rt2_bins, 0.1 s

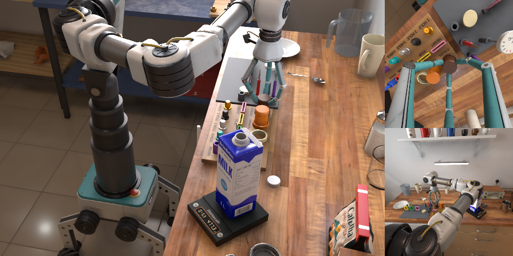R 562 -110 984, 1 1 -100, 91 41 1, 38, tips 0 -23 199, 23 14 199, -23 14 199. Base. Camera 582 -1231 1770, -16 76 -63, 98 21 0

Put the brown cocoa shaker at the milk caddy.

0 127 128 128 128 128 128 192 128 126 128 130 128 128 126 129 128 128 128 128
